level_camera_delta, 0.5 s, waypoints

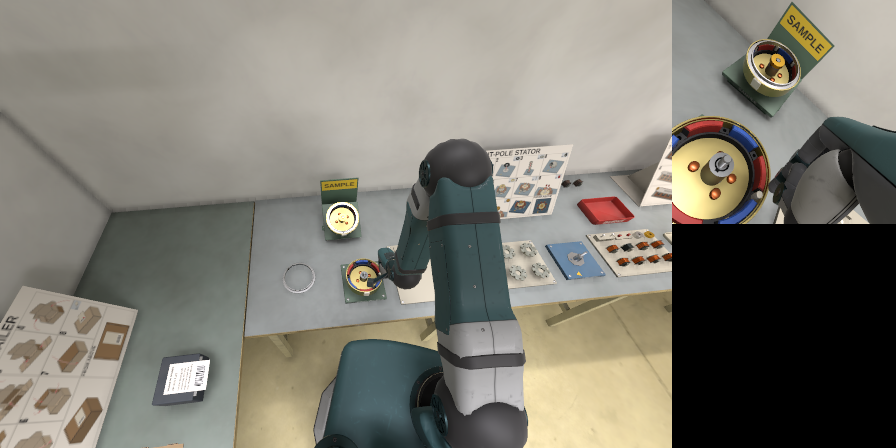R 158 854 408, 0 100 0, -6 0 100, 0, tips 21 44 80, 17 48 125, 6 44 75. Base. Head 14 55. Camera 1758, 0 82 57, 100 0 0

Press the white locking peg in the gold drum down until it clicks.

R500516501500500500500t500500500i500499500m500500500 B500500500
